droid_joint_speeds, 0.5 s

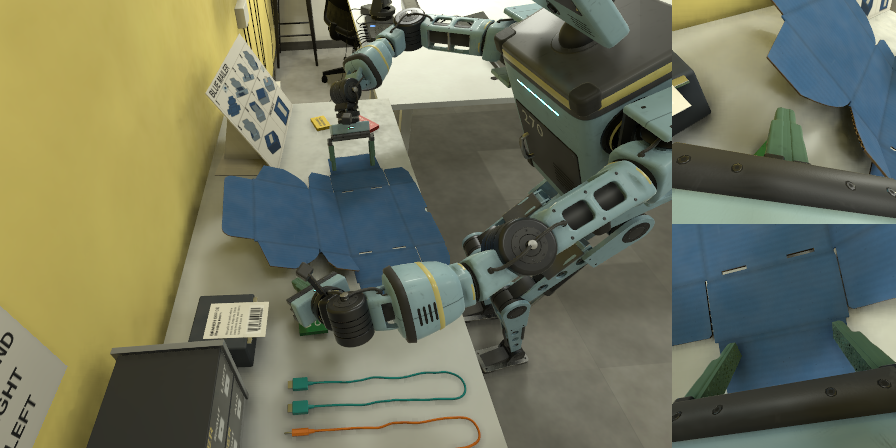R joints 117 51 -105 92 -64 54 -62, 538 -214 818, 0 52 -86, 100 0 0, 106. L joints 99 20 -53 21 -63 67 -85, 752 220 851, 37 -79 -49, -90 -43 1, 0. Torso joints 374. Base. Camera 748 733 1527, -11 -70 -70, -98 18 -3

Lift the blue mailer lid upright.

[-0.01, -0.01, 0.00, -0.01, 0.00, -0.01, -0.01, 0.03, -0.07, -0.01, 0.01, 0.08, 0.01, -0.07, 0.00, 1.00, 0.000, 0.000, 0.000, 0.000]
